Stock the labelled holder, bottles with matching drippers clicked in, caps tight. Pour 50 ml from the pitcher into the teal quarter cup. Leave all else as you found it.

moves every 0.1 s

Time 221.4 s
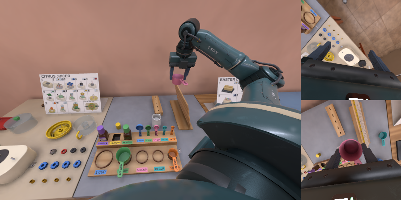C538 R534559368501598522600500495060e593539325 L375542249500600500423500436110e382516180 E460538

R454519447498505500500e489500510 Le500500500
R456523447498505500500
R458527448499504501500
R460531448498504501500
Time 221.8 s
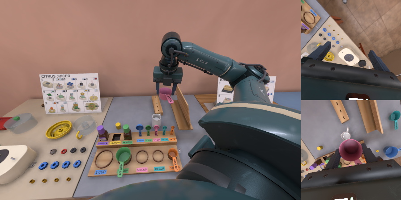C538 R517568347503598521599500487060e587540330 L375542249500600500423500436110e382516180 E460538

R462535449498504501500
R463538450498504500500
R466541452499503500500
R469545454499503500500
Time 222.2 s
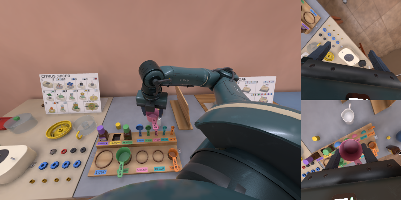C538 R502585327504598521598500482060e571545339 L375542249500600500423500436110e382516180 E460538

R473549457499503501500e458517513
R477552461499503501500e458517508
R481554467499503501500e464525503
R486555473e471533497
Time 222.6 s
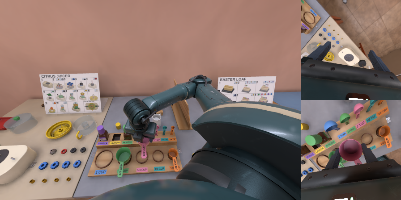C538 R492608311505598520597500477060e553555343 L375542249500600500423500436110e382516180 E460538

R491550482499502500500e483528496
R495542489
R498530495
R499519498
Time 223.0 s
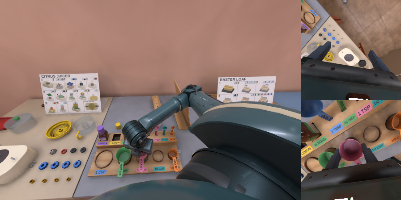C538 R490624307505598520597500476060e548565341 L375543249500600500423500436110e382516180 E460538

R499509499
R500503500
hold
hold
hold
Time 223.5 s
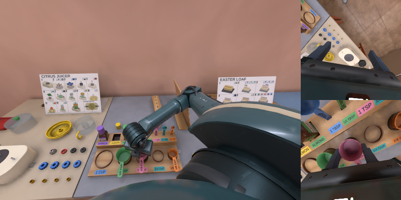C538 R490625307505598519597500476060e548566340 L375543249500600500423500436110e382516180 E460538

Re496491503
Re493482506
R500500499e491476508
Re490478506
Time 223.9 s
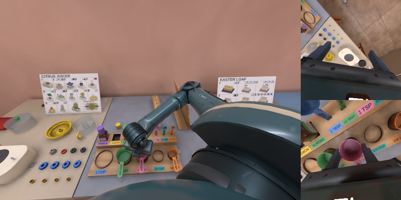C538 R490625307505598520597500476060e546560343 L375543249500600500423500436110e382516180 E460538

Re490476506
Re492481504
hold
hold
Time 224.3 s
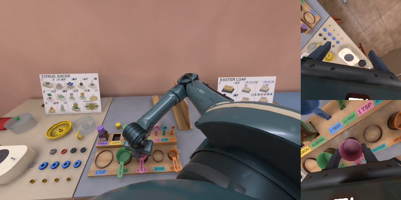C538 R490625307505598520597500476060e543553344 L375543249500600500423500436110e382516180 E460538

hold
R499502500
R499504499
R499506498
